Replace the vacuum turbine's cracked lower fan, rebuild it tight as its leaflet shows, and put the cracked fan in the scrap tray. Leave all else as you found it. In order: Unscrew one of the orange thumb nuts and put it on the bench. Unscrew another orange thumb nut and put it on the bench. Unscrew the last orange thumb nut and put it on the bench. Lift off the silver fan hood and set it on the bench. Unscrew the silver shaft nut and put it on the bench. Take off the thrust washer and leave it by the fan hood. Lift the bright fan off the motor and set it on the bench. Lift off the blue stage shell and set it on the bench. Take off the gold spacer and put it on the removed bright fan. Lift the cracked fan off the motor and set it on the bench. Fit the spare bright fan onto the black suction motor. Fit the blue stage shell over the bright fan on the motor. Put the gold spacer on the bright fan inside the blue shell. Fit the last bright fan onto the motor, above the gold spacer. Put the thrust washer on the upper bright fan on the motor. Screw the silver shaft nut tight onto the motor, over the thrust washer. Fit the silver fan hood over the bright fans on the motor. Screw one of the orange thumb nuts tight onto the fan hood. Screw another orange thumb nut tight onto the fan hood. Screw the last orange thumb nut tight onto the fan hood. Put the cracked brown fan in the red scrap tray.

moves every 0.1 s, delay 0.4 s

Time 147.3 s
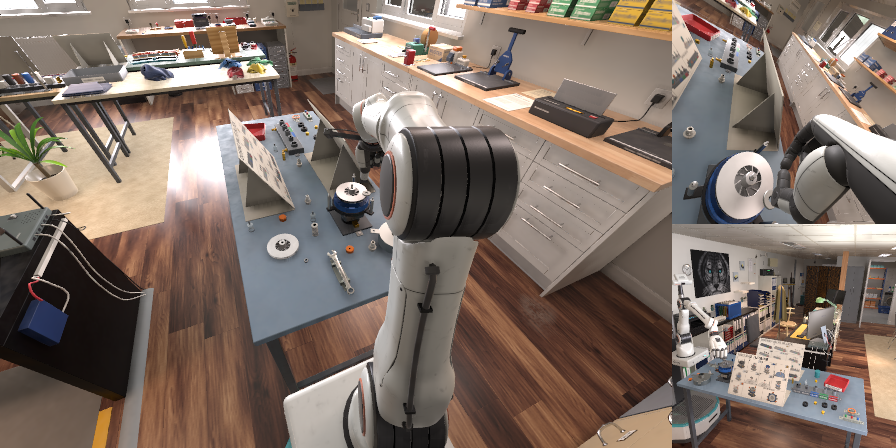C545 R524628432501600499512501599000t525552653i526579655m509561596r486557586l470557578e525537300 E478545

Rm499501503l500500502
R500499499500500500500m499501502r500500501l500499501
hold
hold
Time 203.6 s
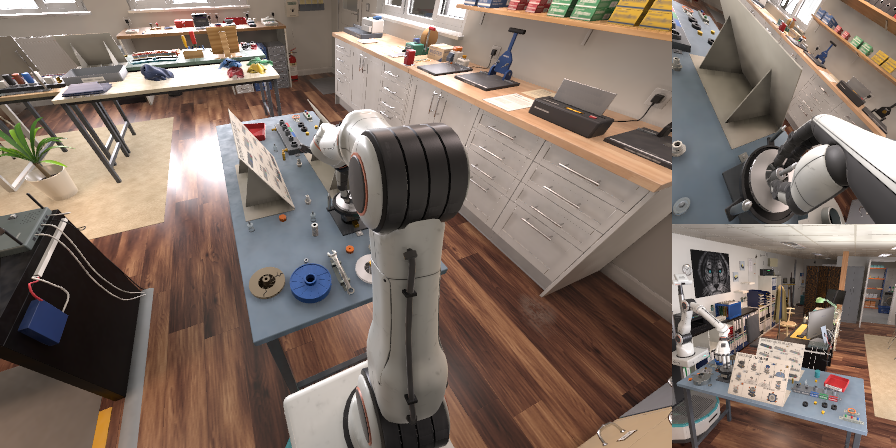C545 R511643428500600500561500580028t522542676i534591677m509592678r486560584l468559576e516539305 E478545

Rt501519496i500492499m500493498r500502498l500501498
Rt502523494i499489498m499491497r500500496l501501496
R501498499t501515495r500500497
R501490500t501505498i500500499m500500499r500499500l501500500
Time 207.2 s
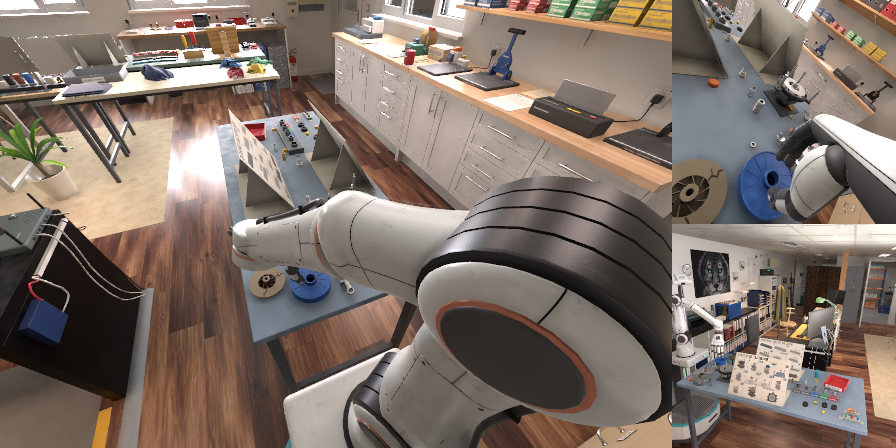C545 R480655356500600500561500579047t521532676i534600678m509601678r486557594l470555584e527532270 E478545

R500510500
R501508499
hold
hold
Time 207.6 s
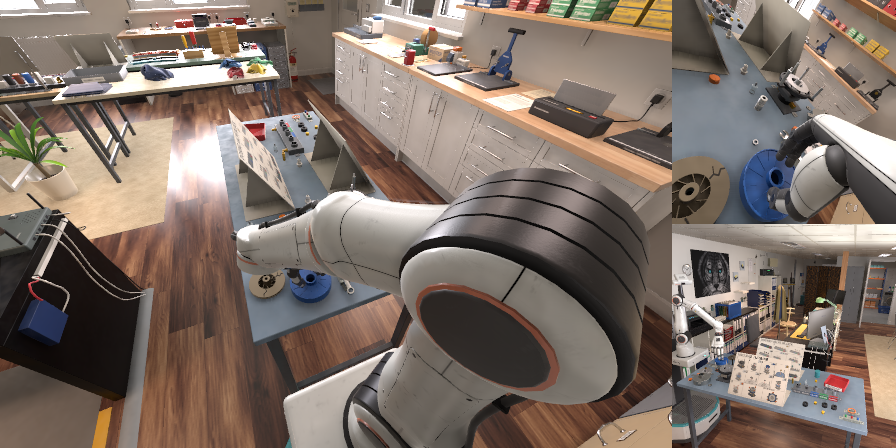C545 R480660357500600500561500579047t521532676i534600678m509601678r486557594l470555584e524532272 E478545

hold
hold
hold
R500500501
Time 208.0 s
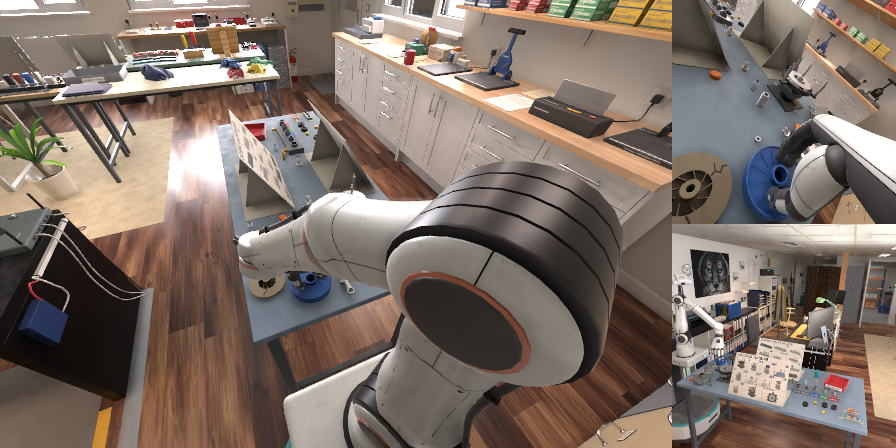C545 R480662357500600500561500579047t521532676i534600678m509601678r486557594l470555584e523532273 E478545

R501500501
hold
R501500500t500501500
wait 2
Rt500505500i500495500m500496500
hold
Ri500495500m500496500
Rt500504500i500495500m500496500
Rt500504500i500495500m500496500
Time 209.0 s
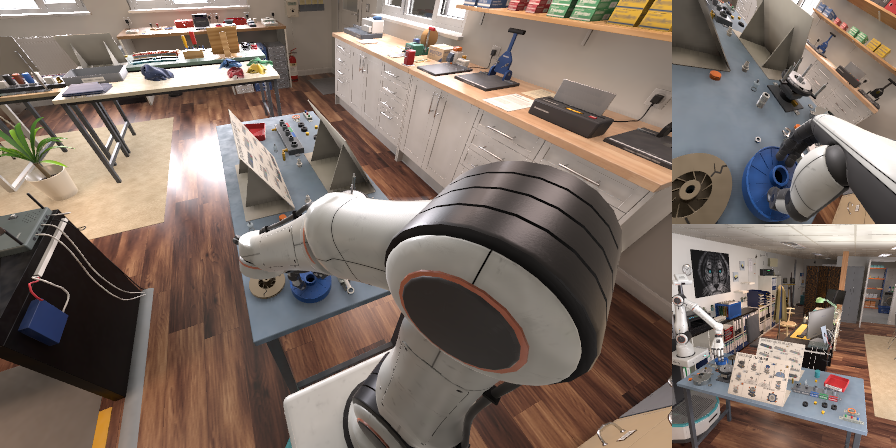C545 R480662357500600500561500579046t521533676i534600678m509600678r486557594l470555584e522532273 E478545

Rt500504500i500495500m500496500
Rt500501500i500495500m500496500
Rt500499500i500495500m500496500
Rt500501500i500499500m501500500
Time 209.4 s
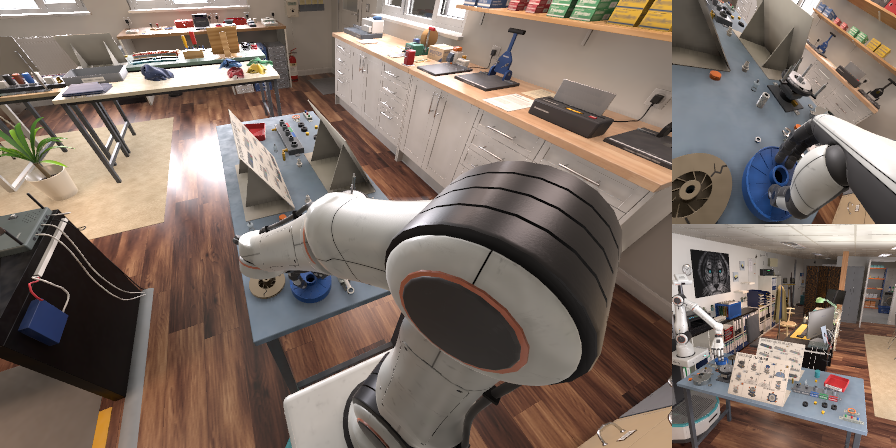C545 R480662357499600500561500579035t521538677i534593678m509595678r486557594l470555584e522532273 E478545

Rt501510498i499497499m500498499r500500499l501500499
Rt502519495i498494497m500495497r500500496l501501496
Rt502524493i498490496m499490496
Ri498489497r500500496l501501496
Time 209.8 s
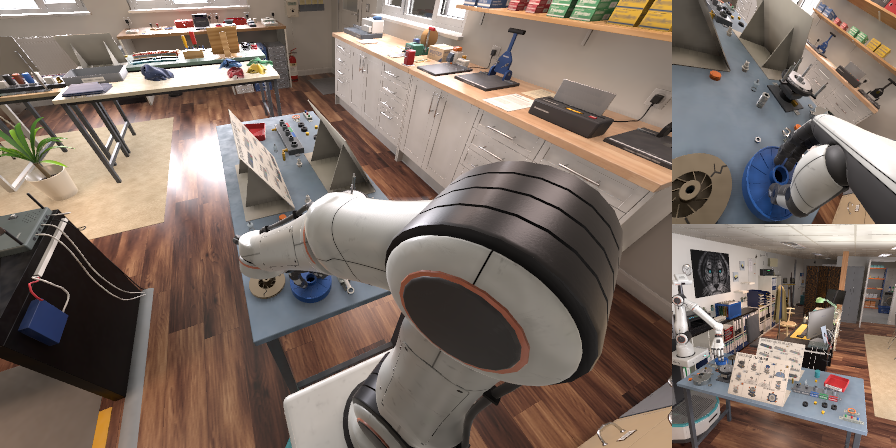C545 R480662357499600500561500579030t521538677i534588678m509591678r486557594l470555584e522532273 E478545

Rr500500496l501501497
Rr500500496l501501497
Rr500501496l500501497
Rr500501496l500500497
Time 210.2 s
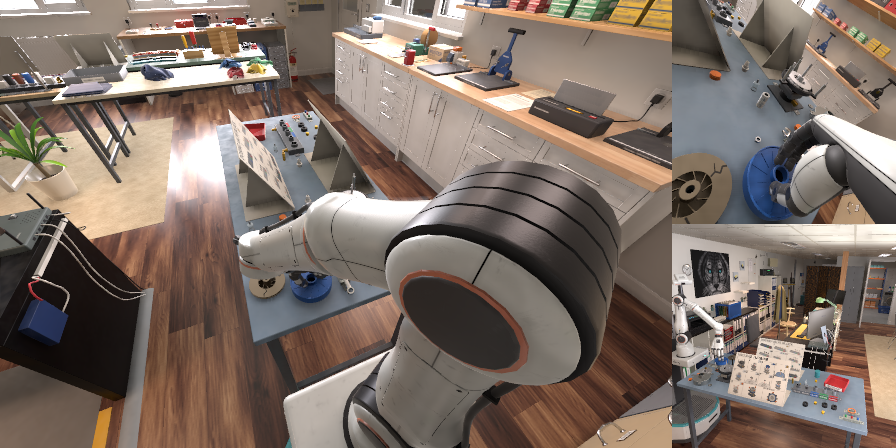C545 R480662357500600500561500579027t522542676i534589678m509591677r486557589l470556580e522532273 E478545

R501495501r499501496l500501497
R501486502
R503476507t501520494r499501497l500501497
R508469514
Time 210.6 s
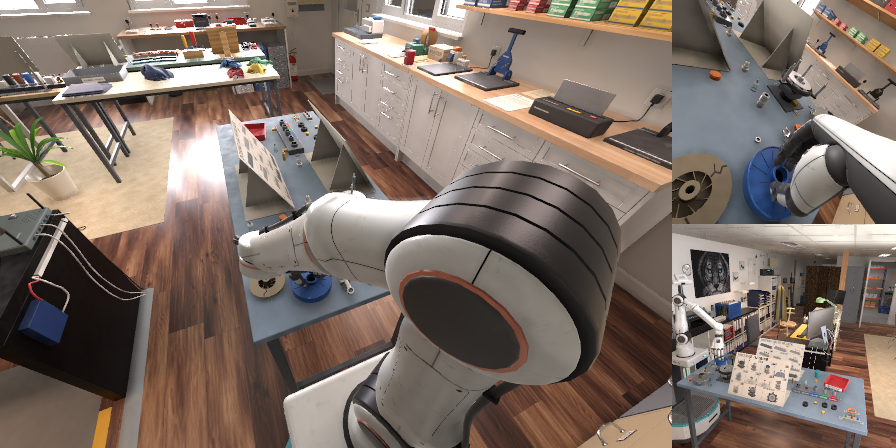C545 R480662357500600500561500579027t522542676i533588678m508591677r487557585l470558576e522532273 E478545

R512467524499500500500
R516467533r500502499l500501499
R519467540
R521466543
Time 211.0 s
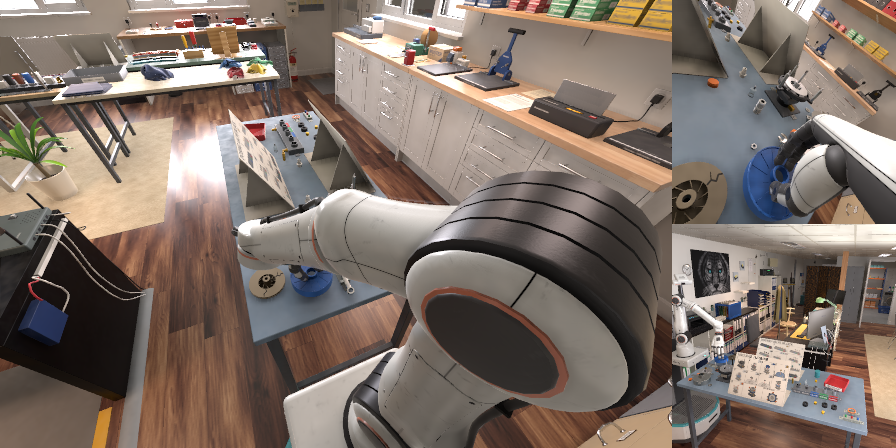C545 R481653360499600500561500579027t521542676i533589678m508591677r486558581l469559573e526532270 E478545

R520466543r499502499
R521465545
R521464545
R521465544
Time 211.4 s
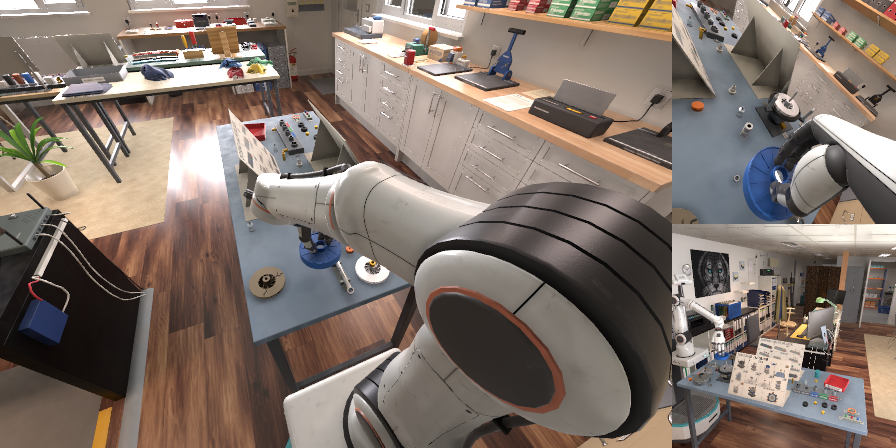C545 R489639377499600498560502580026t521542676i533588678m508591677r486560580l469560572e526532269 E478545

R521468546
R522475547
R522484547
R521493545
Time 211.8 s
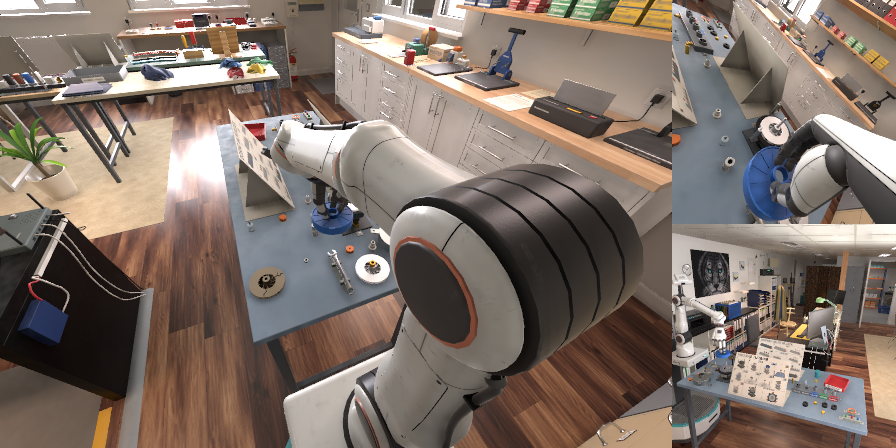C545 R497623396499600498560502580026t521542676i533588678m508591677r485561579l469560572e522533276 E478545

R519499540
R515503532
R510509523
R506516513
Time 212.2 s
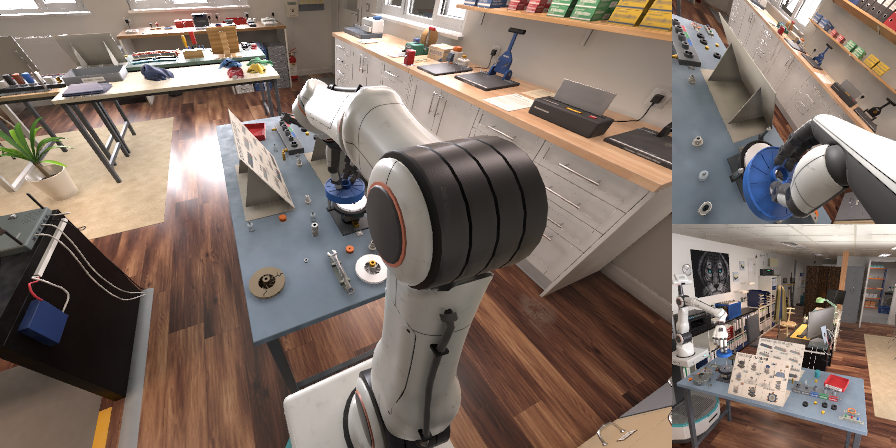C545 R506616417499600498560503580026t521542676i533588678m508591677r485561579l469560572e519535291 E478545

R502521506
R501524501
R500524499
R500523498
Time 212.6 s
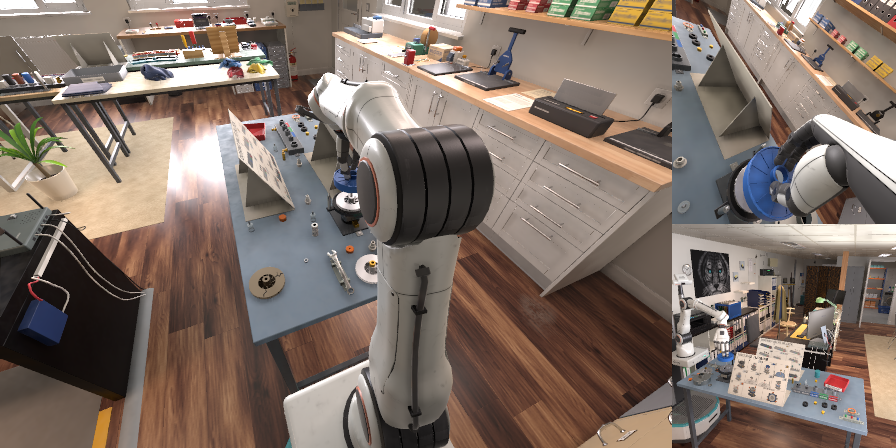C545 R511620428499600498560502580026t521542676i533588678m508591677r485561579l469560572e518537300 E478545

R499521498
R500520498t500520494i499489496
R500513499
hold
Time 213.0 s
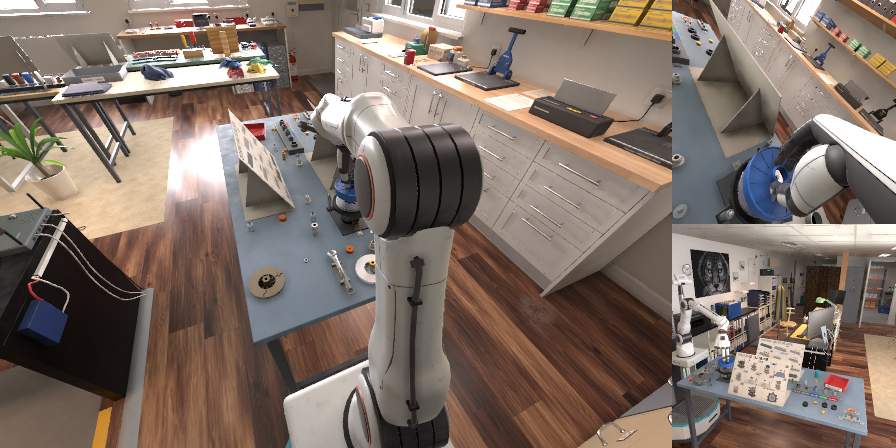C545 R512630429499600499560501580026t521542676i533588678m508591677r485561579l469560572e517538302 E478545

R500499499
hold
R501499499
hold
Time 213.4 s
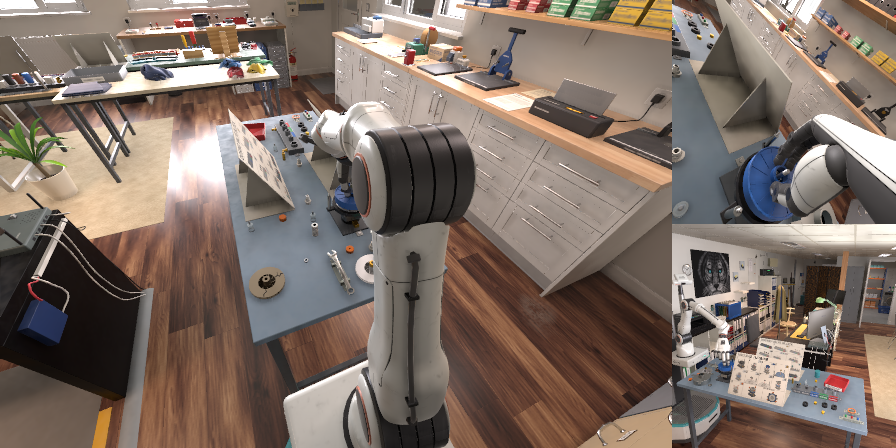C545 R511637429499600499560501580026t520542676i534587677m508591677r485561579l469560572e517539304 E478545

hold
hold
R501499498
hold
Rt503520494i498491497
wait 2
R498498499501500499500
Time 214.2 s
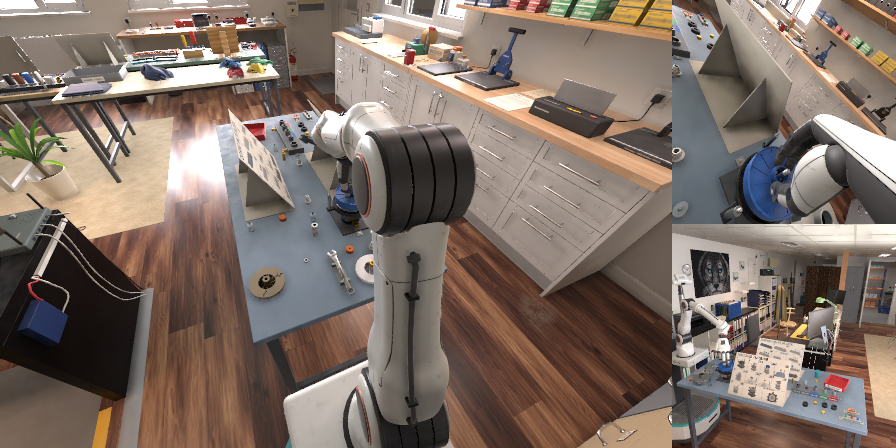C545 R512637428499600499561501580026t520542676i534587677m508591677r485561579l469560572e517539304 E478545

R497498499
R498500499
R499502499
R500505499
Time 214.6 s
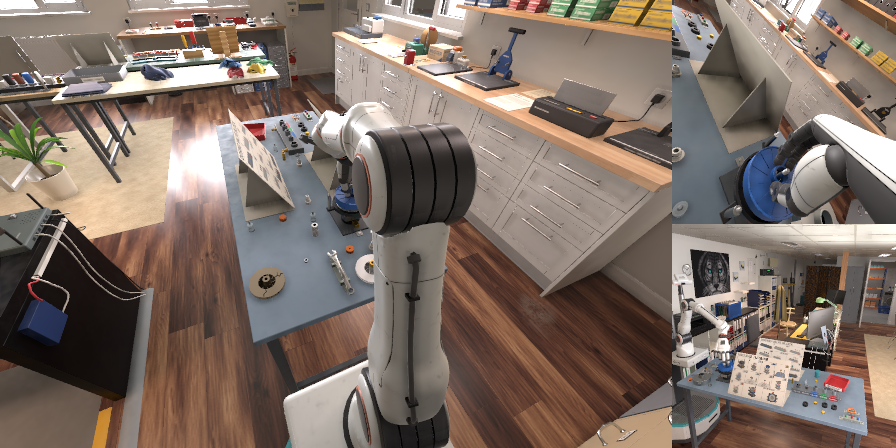C545 R512637428499600500561501580026t521542676i534587677m508591677r485561579l469560572e517539304 E478545

R500507499
R500508499
R500506499
R501503499
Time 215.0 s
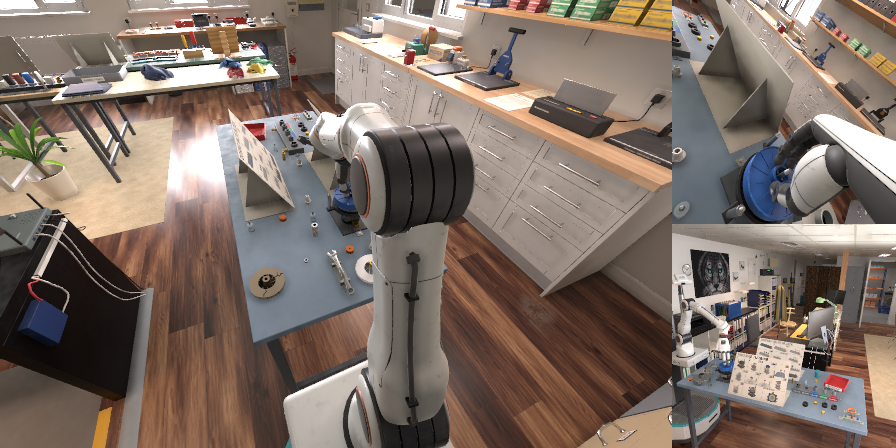C545 R511637428500600500561500580026t521542676i534587677m508591677r485561579l469560572e517539304 E478545

hold
hold
Rt501510498i499495499m500495498
Rt499500500i500499500m500499500
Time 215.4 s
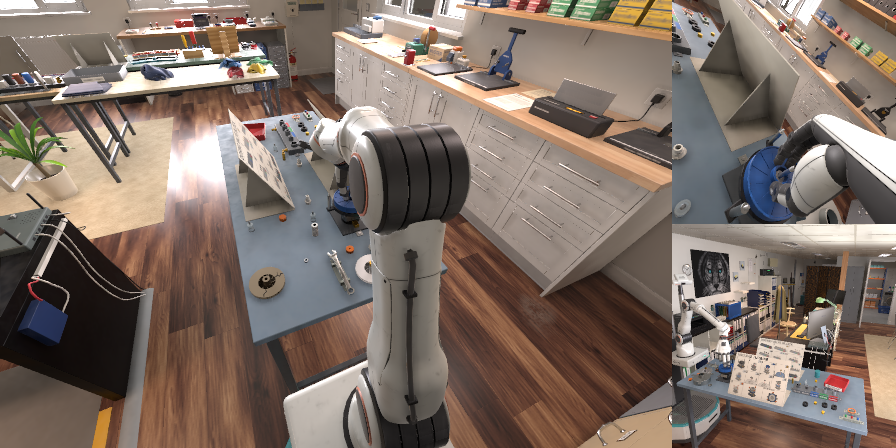C545 R511641428500600500561500580026t521542676i534588677m508591677r485561579l469560572e516539305 E478545

Rt500499500i500501500m500501500
Rt500498500i500501500m500502500
Rt500498500i500502500m500502500
Rt500497500i500503500m500503500
Rt500491500i500512500m500508500r500498505l501498504
Rt501489500i499511500l500498504
R500500499t501489501r500498510l501497508
Rt501492501r500498507l500499505
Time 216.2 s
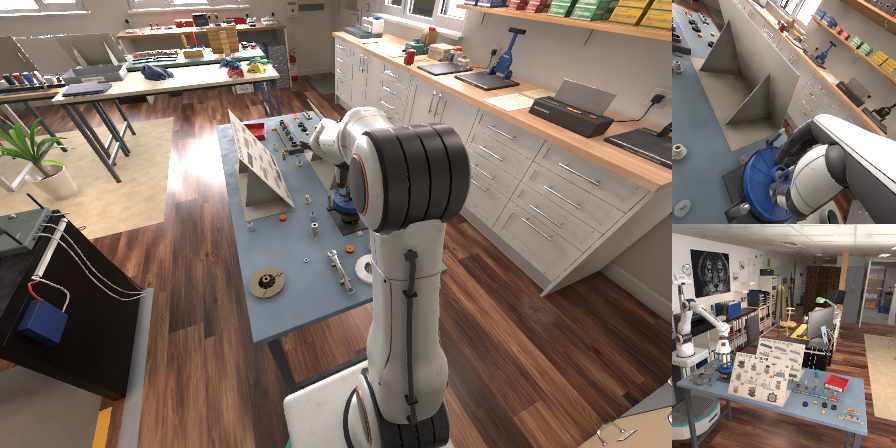C545 R511641428500600500561500580032t521539676i534591678m509594678r485561579l469560572e516539305 E478545

R500499499t500494501r500500505l500500504
R500498499r500500503l501500502
R500497499t500497500r500500503l501500502
Rt500501500l501500502
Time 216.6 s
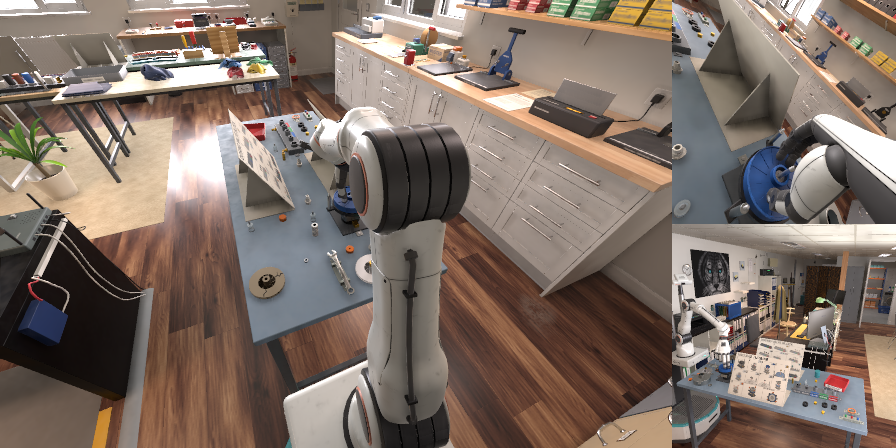C545 R511641428500600500561500580051t521529676i534601678m509601678r485558589l469556580e516539305 E478545

Rt500505500r500499502l500500502
Rt500506500
Rl501499501
R501494499l501499501
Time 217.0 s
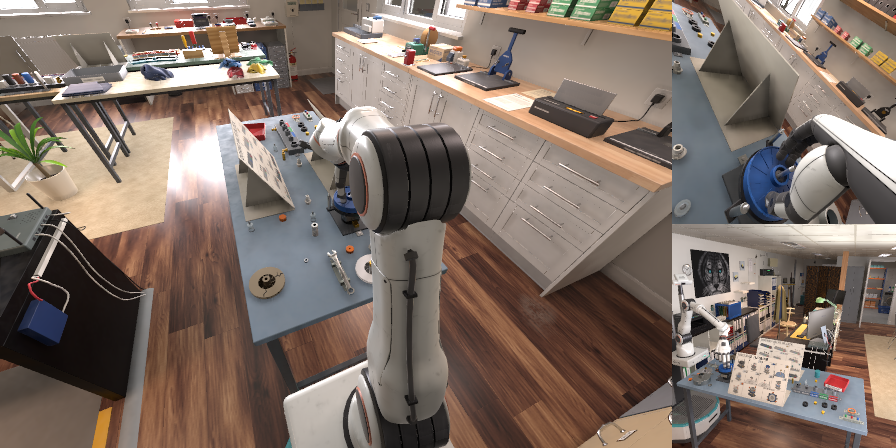C545 R511640428500600500561500580055t521525677i534601678m509601678r486558592l469557582e516539305 E478545

R501485499
R501476499
R501471498
R501471494
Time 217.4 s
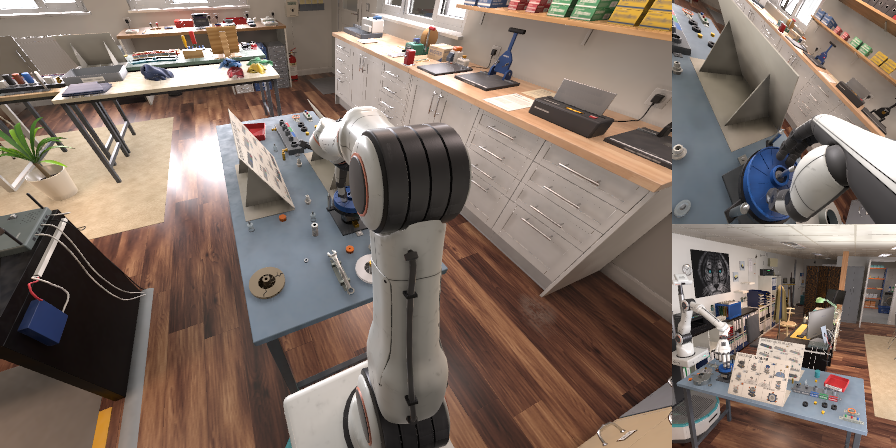C545 R511640428500600500561500580049t521531677i534601678m509601678r486557593l470556584e516539304 E478545

R503472489500501500500
R505478482500502500500
R506486476500503500500
R508496469499504500500
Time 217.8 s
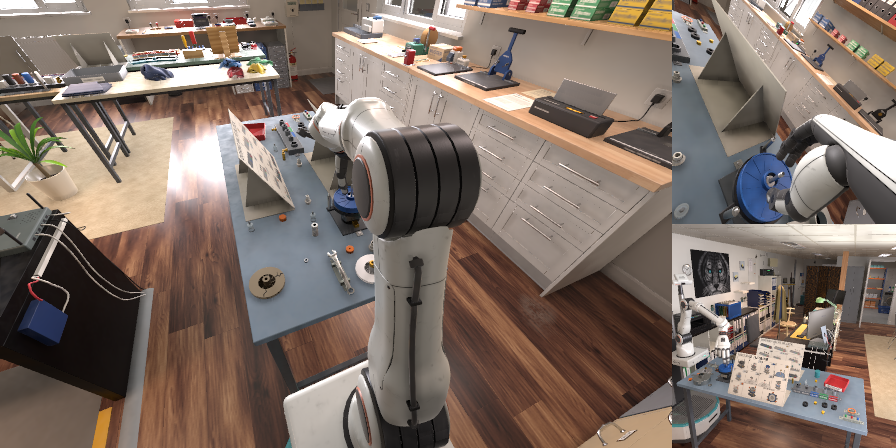C545 R511628428500600501561500580049t521531677i534601678m509601678r486557593l470556584e517537300 E478545

R510504462499505500500
R512512455499505500500
R513519451499506500500
R513526450499506500500
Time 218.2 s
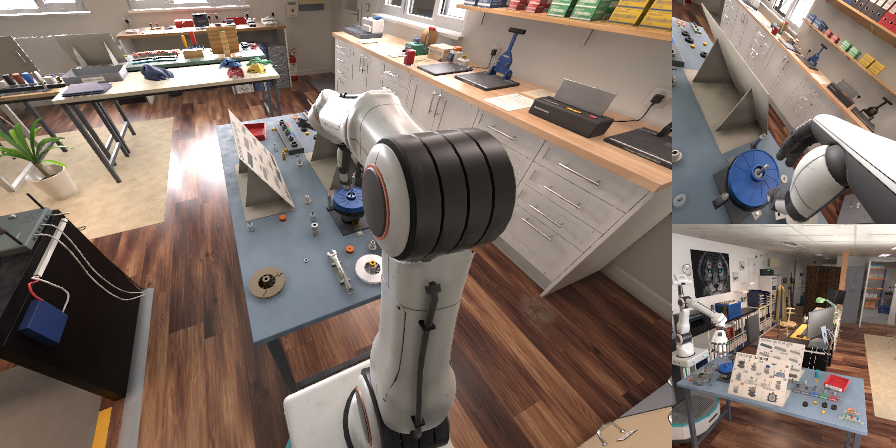C545 R513622418500600501564499577049t521531677i534601678m509601678r486557593l470556584e519535291 E478545

R512532452499506499500
R512536454499506500500
R512537456499505500500
R511535458498505500500
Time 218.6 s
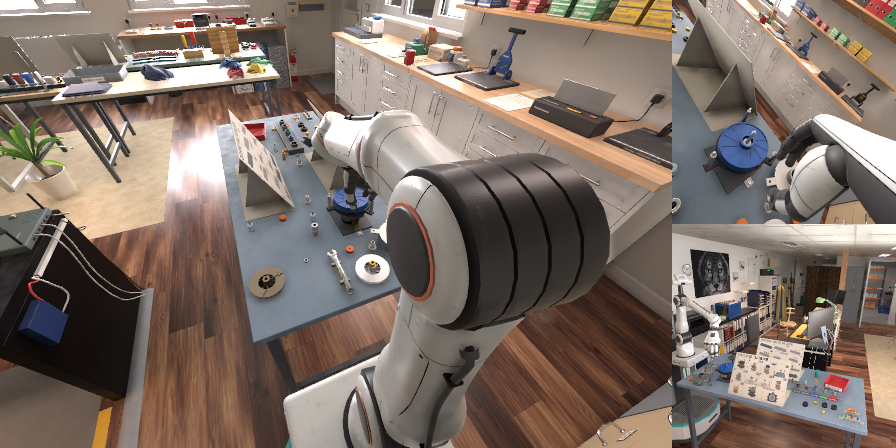C545 R519630397500600501570499571049t521531677i534601678m509601678r486557593l470556584e523532275 E478545

R509532461498505500500
R508526468499504500500
R506517479499503500500
R504510488
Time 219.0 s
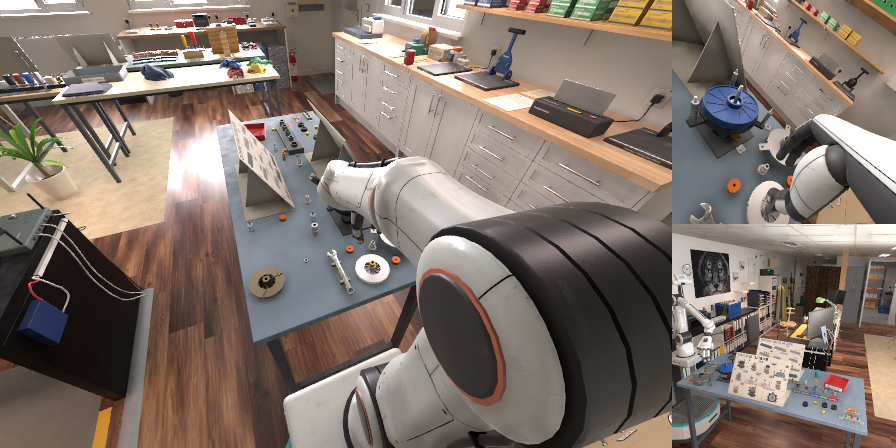C545 R524646378500600501576499565049t521531677i534601678m509601678r486557593l470556584e526533265 E478545

hold
hold
hold
R500500500
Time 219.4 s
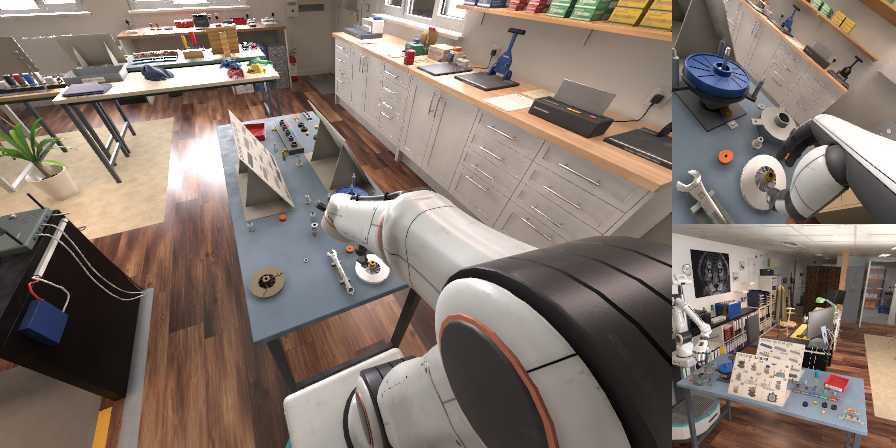C545 R527655368500600501579500562049t521531677i533601678m509601678r486557593l470556584e527533260 E478545

R499502502t500506500i500495500m500495500
R499506507t500511500i500490500m500490500
R499511509t500505499i500498500m500498500
R499514506t500501500i500499500m501500500
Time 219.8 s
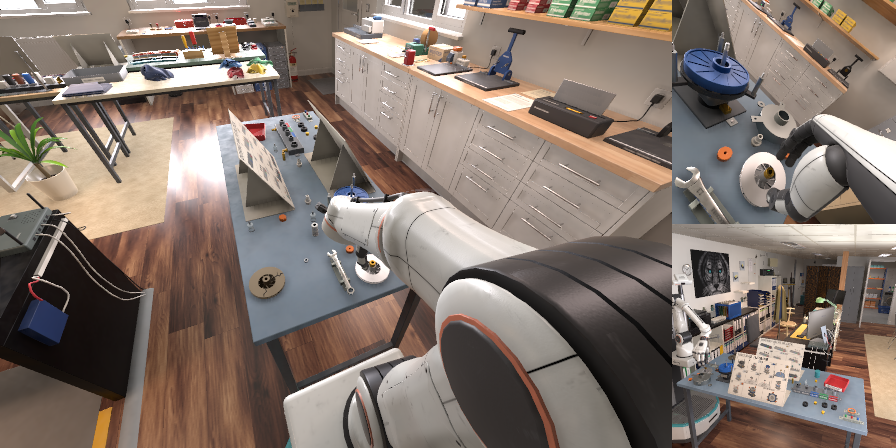C545 R527655368500600500579500561049t521531677i533601678m509601678r486557593l470556584e527533261 E478545

R499513502t500502500i500497500m500497500
R500510500t500506499i500495499m500495499r500500499l500500499
R501506499t500501500i500499500m500499500r500500501l500500501
Rt500501500i500499500m500499500r500500501
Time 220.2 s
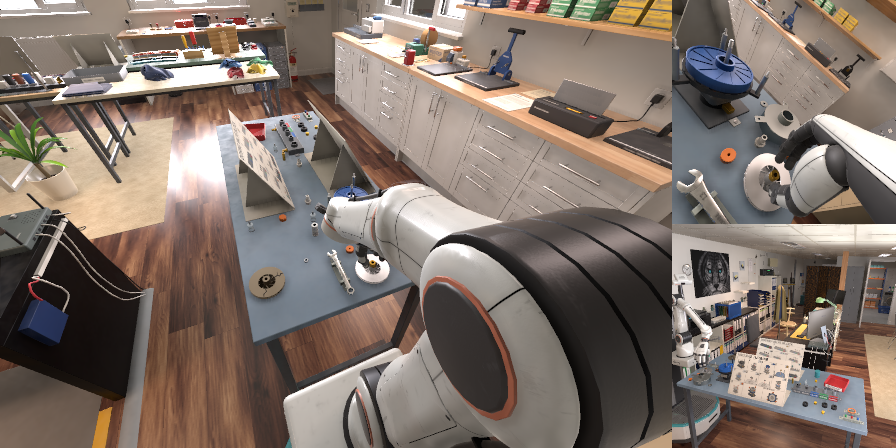C545 R526659370500600500579500561037t521538676i534597678m509597678r486557593l470556584e525533267 E478545

Rt501508498i499496499m500496499r500501498l501500499
Rt500500501i500499500m500499500r500501500l501500500
R500500500t500503500i500499500m500499500r500500499l501500499
Rt499497501i501501501m500500501r500500501l500500501
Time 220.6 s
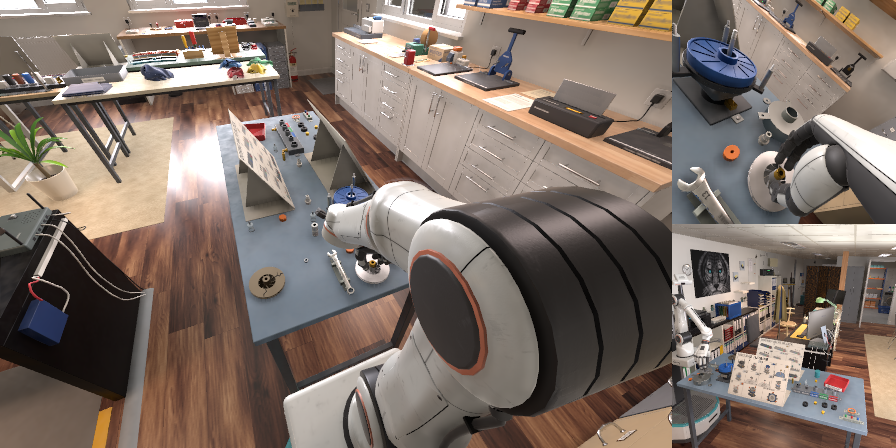C545 R526662370500600500579500561031t521541676i534593678m509593677r486557594l469556585e524532269 E478545

Rt500505501i500495501m500493501
Rt500509500i500489500m500489500
Rt500501500i500499500m500499500
Rt500506498i500497499m500498499r500500498l501500499
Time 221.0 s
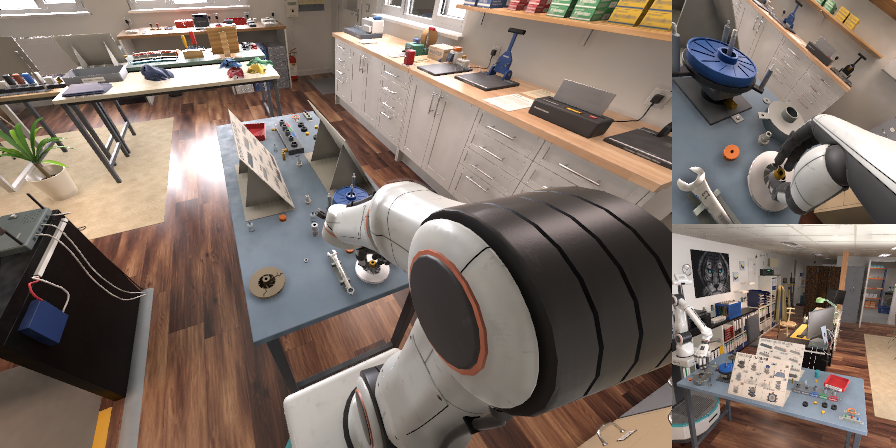C545 R526662370500600500579500561025t522544676i533591678m509591677r486557593l470556584e524532270 E478545

Rt500510497i499496498m500496498r500500496l501500496
Rt501513497i499493498m500493498r500500496
Rr500500496l501501496
Rr500500496l501501496
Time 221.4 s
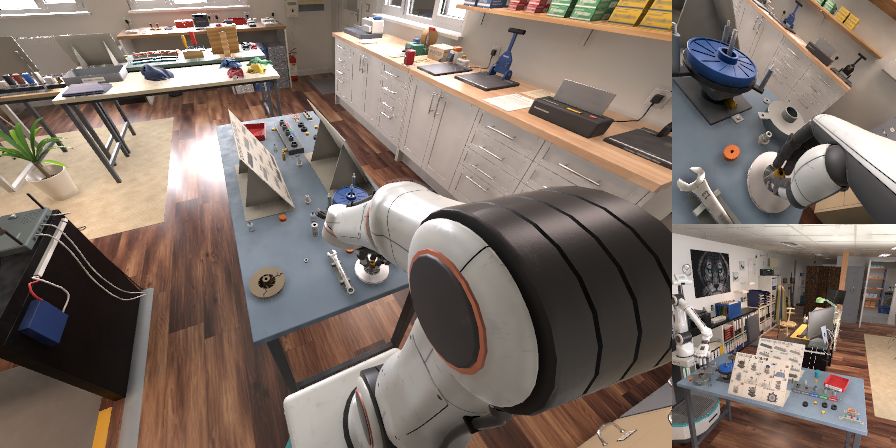C545 R526662370500600500579500561016t522549676i534586678m509586678r486557593l470556584e524532270 E478545

Ri499495499r500501496
Rr500501496l500501497
Rr500501496l500501497
hold
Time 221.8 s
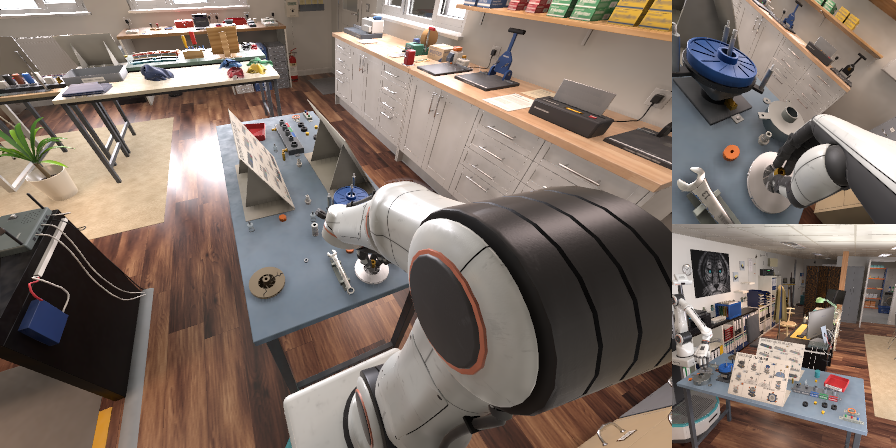C545 R526662370500600500579500561008t522554676i533583677m509583677r486557588l470557579e524532270 E478545

Rr500501496l500501497
hold
R499500500
Rr499502498l500501499
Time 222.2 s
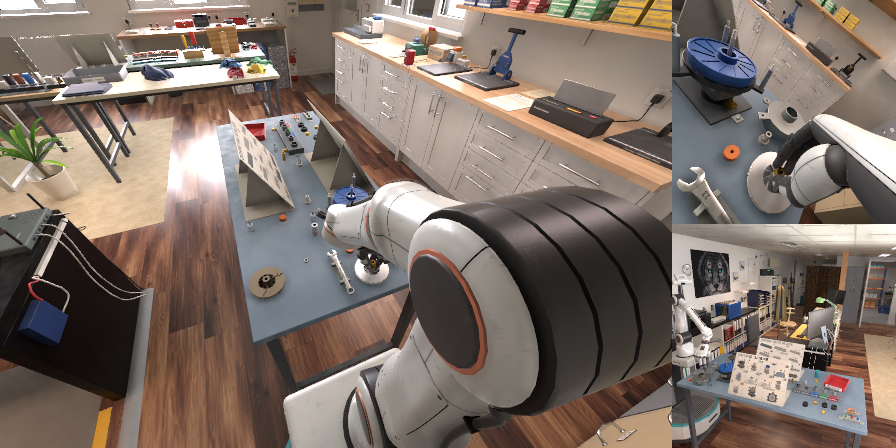C545 R526662371500600500579500561008t522553676i533583678m509583677r486558583l470558575e524532270 E478545

hold
hold
R500491501
R500482503
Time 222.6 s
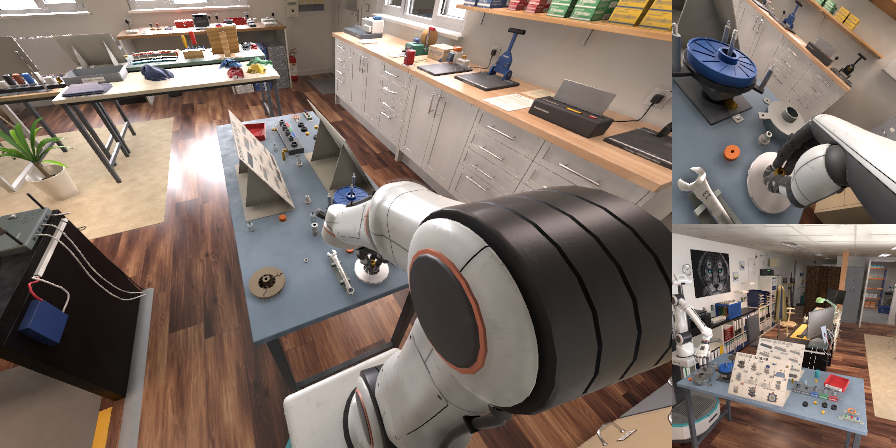C545 R526662371500600500579500561008t522553676i533583678m509583677r486559580l469559573e524532270 E478545

R499477510500499500500
R497476518500498500500
R494473527500496500500
R492470534500495500500
R491466540500494500500
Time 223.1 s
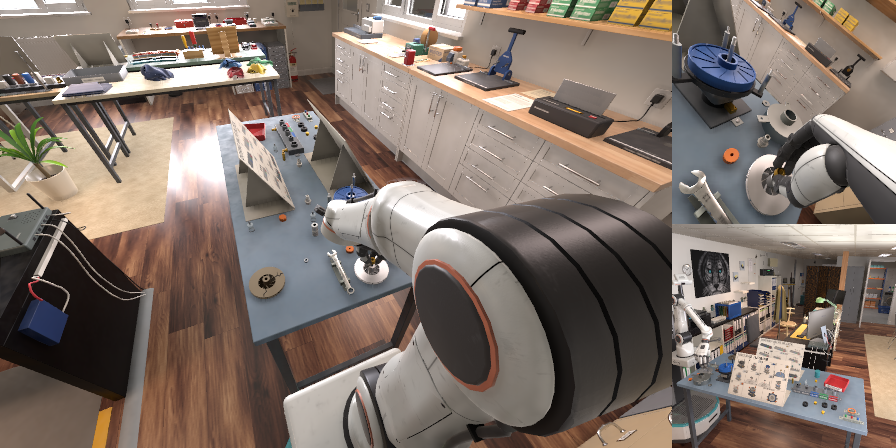C545 R526657372500600500579500561008t522553676i533583678m509583677r486560580l469560573e525533267 E478545

R491464542500494500500
R491464543501494500500
R491465544501494500500
R491469545501494500500
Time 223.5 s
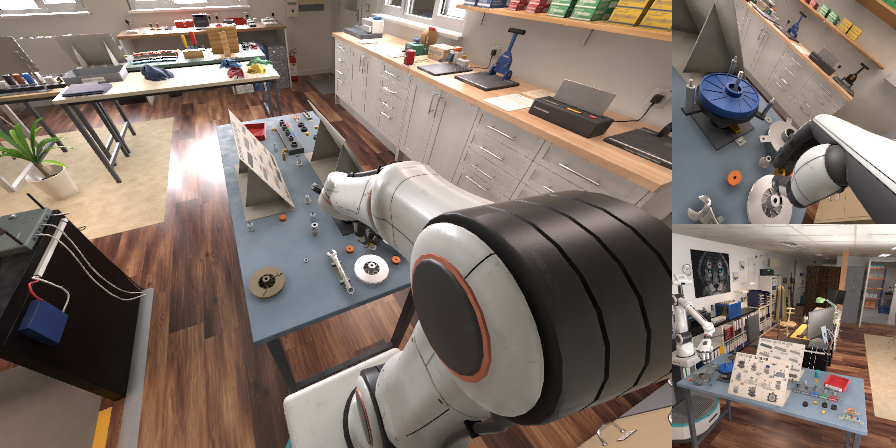C545 R523645385500600500575500566008t522553676i533583678m509583677r486560580l469560573e524532272 E478545

R490472547501494500500
R490479544501494500500
R492485538501495500500
R494494528502496500500
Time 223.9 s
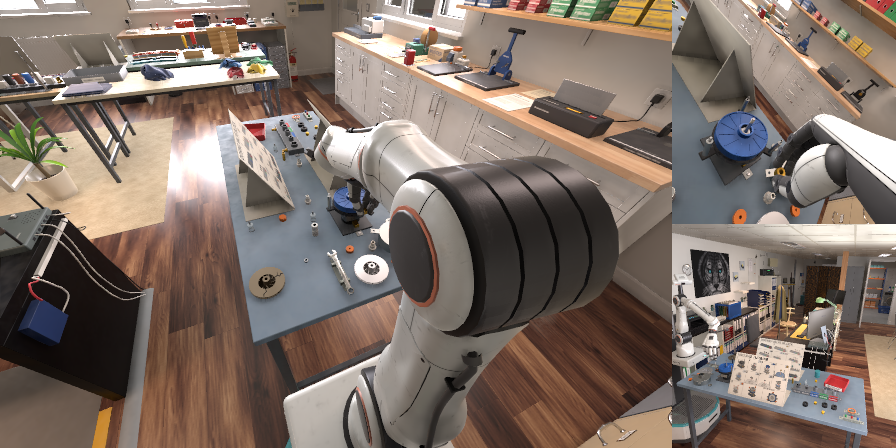C545 R518630404500600499568500573008t522553676i533583678m509583677r486560580l469560573e521533283 E478545

R496500520502497500500
R498508509
R500511503
R501508499
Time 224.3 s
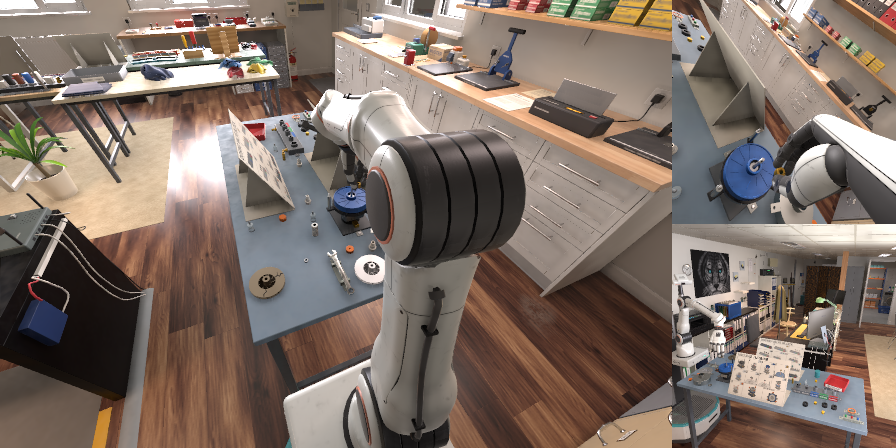C545 R514622422501600499562501578008t522553676i533583678m509583677r486560580l469560573e519536296 E478545

R501502499
hold
hold
hold
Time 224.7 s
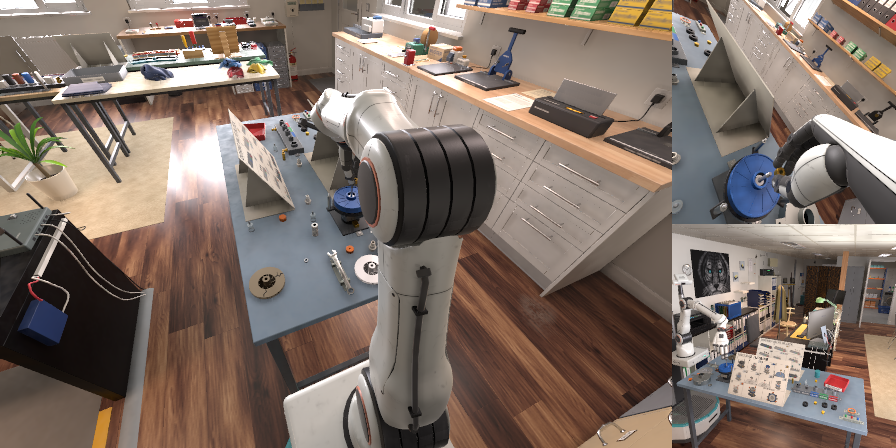C545 R513625426501600499560500580008t522553676i533583678m509583677r486560580l469560573e518537299 E478545

hold
R500499498
hold
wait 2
R498498501
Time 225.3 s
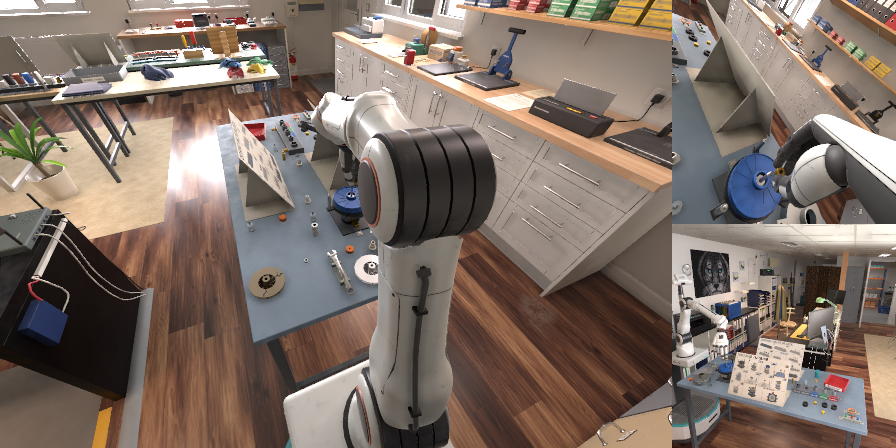C545 R513626426501600500561500580008t522553676i533583678m509583677r486560580l469560573e518537298 E478545

R495498502
R495499502
R497500502
R499500501
R500502499
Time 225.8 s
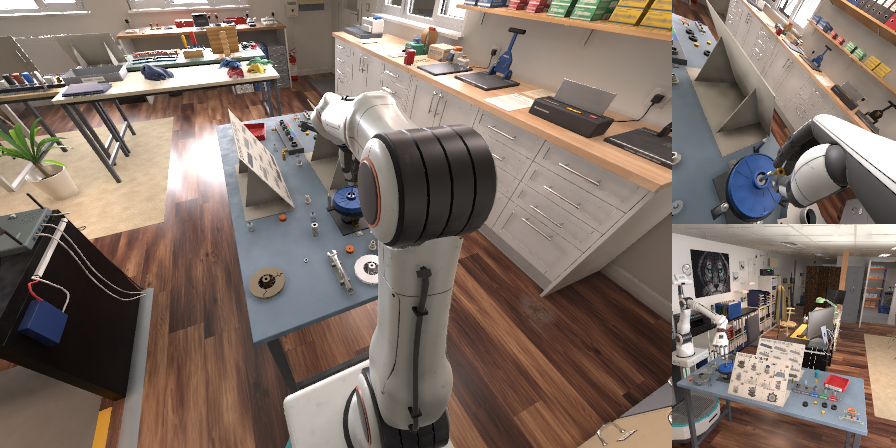C545 R512625426501600500561500580008t522553676i533583678m509583677r486560580l469560573e518537299 E478545

R500503499
R500505499
R500505499
R501505499
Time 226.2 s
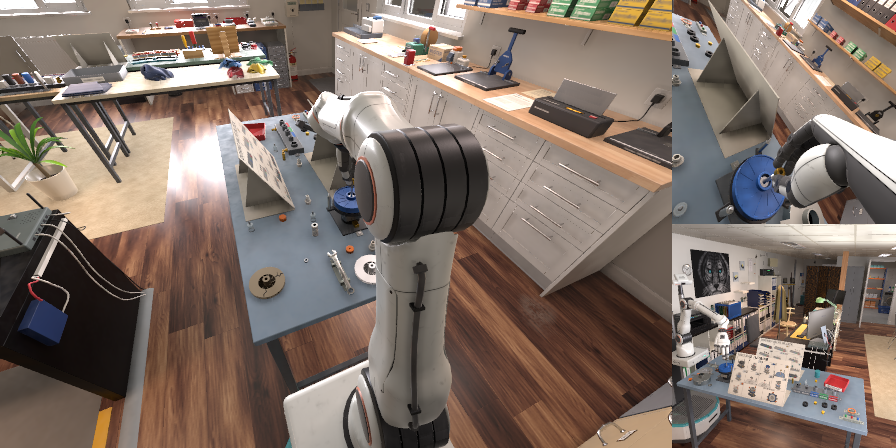C545 R511626427501600500561500580008t522553676i533583678m509583677r486560580l469560573e517537300 E478545

R501503499
hold
hold
hold
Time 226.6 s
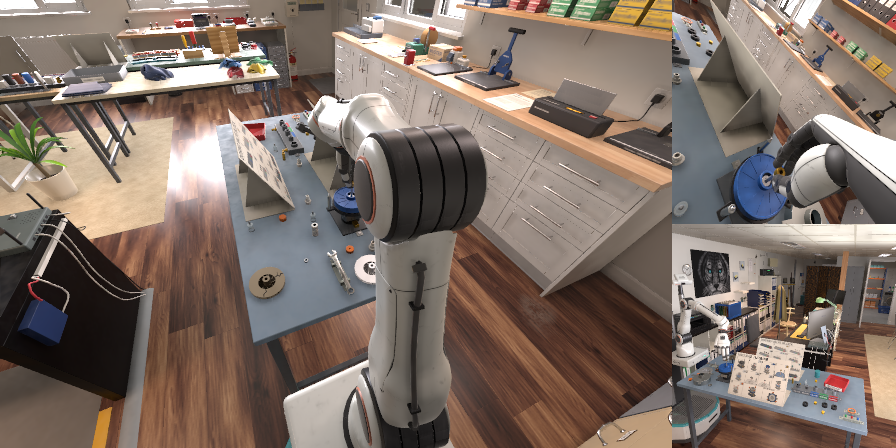C545 R511628427501600500561500580008t522553676i533583678m509583677r486560580l469560573e517538301 E478545

R501506499
R500512499
R500516499
R501514499
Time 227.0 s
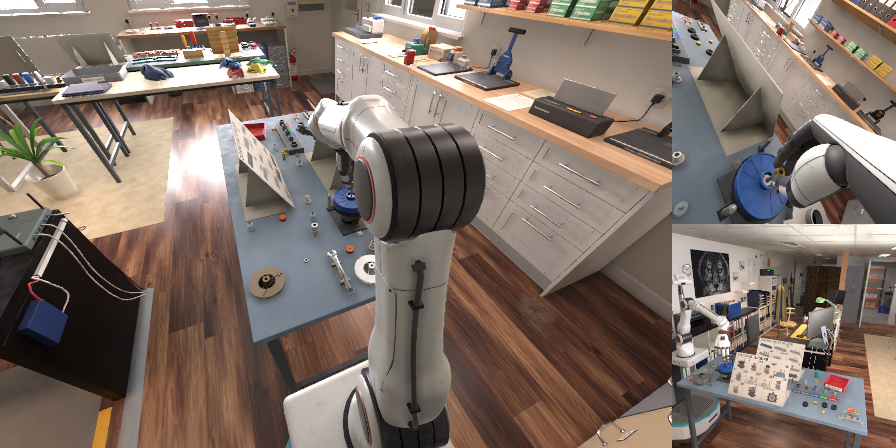C545 R511629427501600500561500580008t522553676i533583678m509583677r486560580l469560573e517538301 E478545

R501511499
R501507499
R501503499
hold
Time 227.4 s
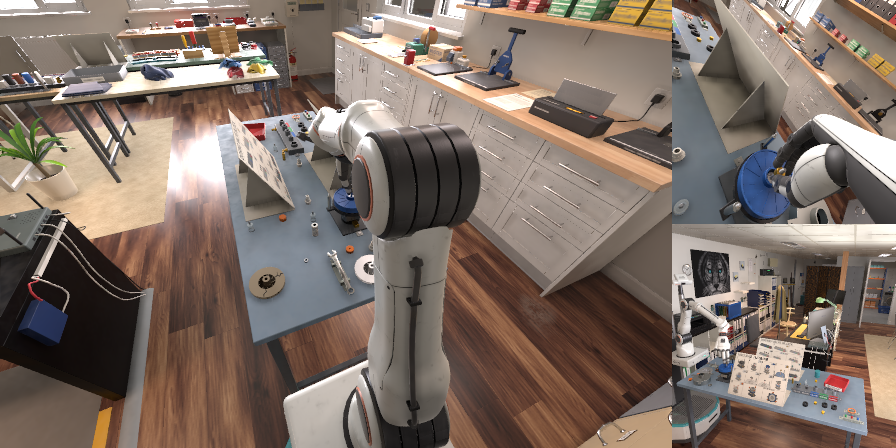C545 R511635427501600500561500580008t522553676i533583678m509582677r486560580l469560573e517538302 E478545

hold
Rt500504499i500498500m500498500
Rt499500500i500499500m500499500
Rt500499500i500501500m500501500
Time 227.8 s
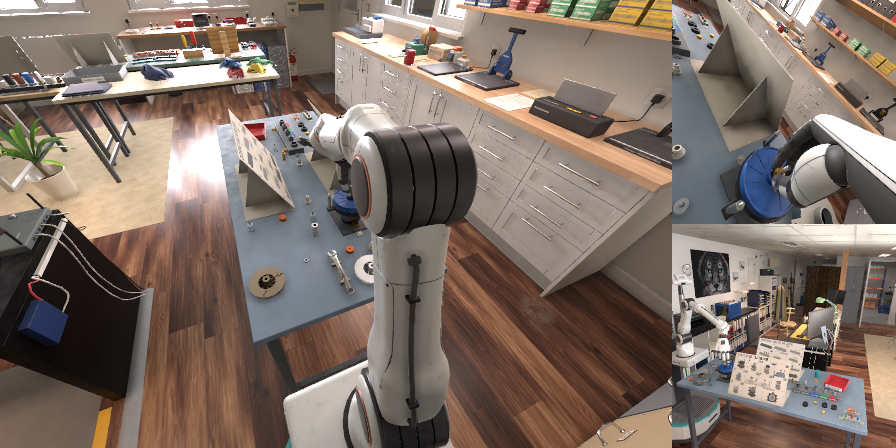C545 R511637427501600500561500580008t522553676i533583678m509582677r486560580l469560573e517538303 E478545

Rt500499500i500502500m500502500
R500500499t500498500i500503500m500503500
Rt500497500i500503500m500503500
Rt500494500i500506500m500504500r500500504l501497503
Ri500507500r500498505l500498504
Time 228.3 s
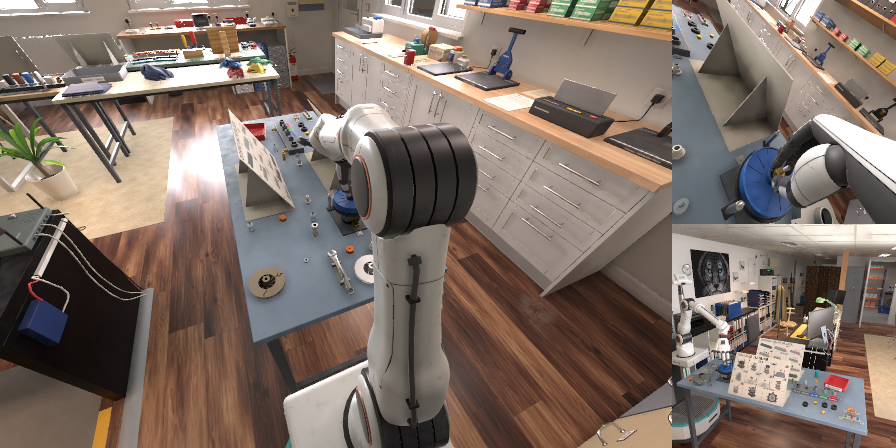C545 R511637427501600500561500580011t522551676i534584678m509583678r486560580l469560573e517538303 E478545

Rt500496500i500502500r500496506l501497508
Rm500502500r500498507l500499505
hold
Rr500501505l501500502
